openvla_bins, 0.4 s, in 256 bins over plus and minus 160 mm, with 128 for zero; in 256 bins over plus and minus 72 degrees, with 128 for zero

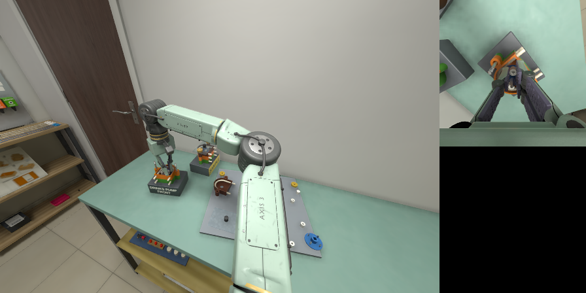R -218 93 613, 0 86 52, -76 34 -55, 11. Base. Camera 1313, 0 -86 -52

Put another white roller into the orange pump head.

128 128 128 128 127 128 55 128 128 128
